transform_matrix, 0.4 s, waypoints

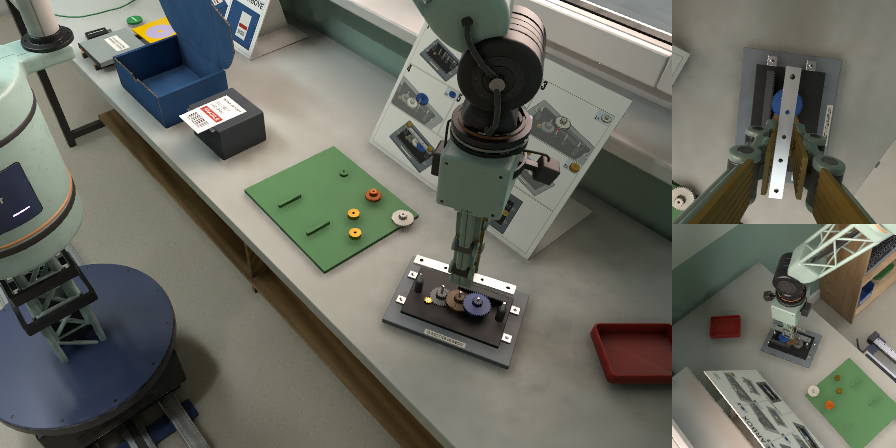R 761 486 110, 4 3 -100, 41 -91 -1, 15. Camera 1051 0 757, -53 44 -72, 64 77 0
matrix: 0.911 0.410 0.036 0.761 0.410 -0.912 0.027 0.486 0.044 -0.010 -0.999 0.110; gripper: 0.015

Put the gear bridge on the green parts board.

matrix: 0.904 0.339 0.260 0.717 0.299 -0.936 0.184 0.475 0.306 -0.089 -0.948 0.156; gripper: 0.009
